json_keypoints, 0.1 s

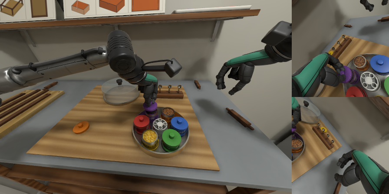R 573 -239 146, 1 0 -100, 94 34 1, 23, tips 15 27 124, 23 66 125, 6 66 125, -10 40 66, -22 39 60. L 546 31 97, 0 0 -100, -94 33 0, 7, tips 15 -34 125, 24 -56 125, 6 -56 126, -10 -43 56, -22 -42 51. Base. Camera 249 9 329, 81 10 -58, 10 -99 -4
{"right": {"points": [572.4, -239.7, 265.7, 552.8, -246.7, 145.6, 593.5, -232.0, 145.9], "thumb": [14.8, 27.5, 124.4], "index": [23.3, 65.6, 125.0], "middle": [6.4, 65.9, 125.5], "ring": [-10.0, 40.2, 66.1], "little": [-21.7, 39.4, 59.7]}, "left": {"points": [545.4, 30.7, 217.2, 533.0, 35.2, 97.1, 558.3, 26.3, 97.2], "thumb": [15.2, -34.1, 124.7], "index": [23.7, -56.2, 125.5], "middle": [5.9, -55.6, 125.5], "ring": [-10.5, -42.5, 56.3], "little": [-21.9, -41.5, 51.1]}, "base": [0.0, 0.0, 0.000]}

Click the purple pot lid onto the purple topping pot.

{"right": {"points": [572.3, -239.1, 266.0, 552.8, -246.2, 145.9, 593.6, -231.4, 146.2], "thumb": [14.5, 27.8, 124.6], "index": [23.7, 65.2, 125.5], "middle": [6.3, 65.7, 125.7], "ring": [-10.3, 40.2, 65.9], "little": [-21.5, 39.4, 59.8]}, "left": {"points": [542.5, 25.6, 211.3, 532.4, 28.9, 91.4, 551.3, 22.2, 91.3], "thumb": [16.3, -49.2, 120.0], "index": [22.5, -49.2, 123.0], "middle": [5.5, -48.7, 122.2], "ring": [-10.2, -42.4, 56.3], "little": [-21.1, -40.7, 51.9]}, "base": [0.1, -0.2, 0.000]}
